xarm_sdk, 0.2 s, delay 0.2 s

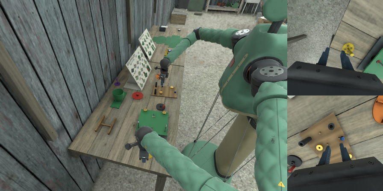R 581 -302 78, 0 0 -100, -16 -99 0, 30. L 571 479 121, 0 -1 -100, 19 -98 1, 36. Base. Camera 484 890 944, 17 -73 -66, -97 -24 2
right.set_servo_cartesian([581.4, -302.0, 78.1, -180.0, -0.1, -9.0])
right.set_gripper_position(231)
left.set_servo_cartesian([571.1, 478.9, 120.8, 179.5, 0.0, 10.8])
left.set_gripper_position(279)
base.move(0.0, 0.0, 0.0)

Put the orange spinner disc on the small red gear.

right.set_servo_cartesian([601.0, -402.2, 73.5, -179.8, 0.1, -1.7])
left.set_servo_cartesian([571.1, 478.4, 121.5, 179.5, 0.0, 10.8])
